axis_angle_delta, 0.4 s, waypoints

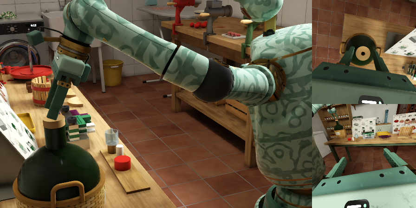R 323 -344 137, 56 83 -7, 83 -55 13, 110. L 485 681 314, 31 27 -91, 67 -75 0, 56. Base. Camera -58 1365 603, 38 -87 -32, -92 -40 -2

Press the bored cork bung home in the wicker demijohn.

right position: 0.0 0.0 0.0
left position: 0.0 0.1 0.3; rotation: -0.30 0.69 0.65 0.1
base: 0.0 0.0 0.0
